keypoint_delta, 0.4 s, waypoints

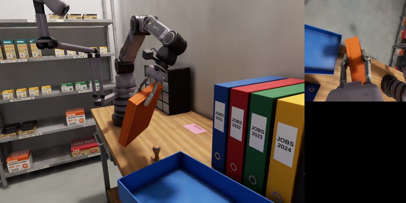R -41 163 631, -56 81 -17, -78 -45 43, 33. Camera 455, -1 27 96, 100 5 0

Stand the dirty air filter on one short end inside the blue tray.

R532466452552485440596527404
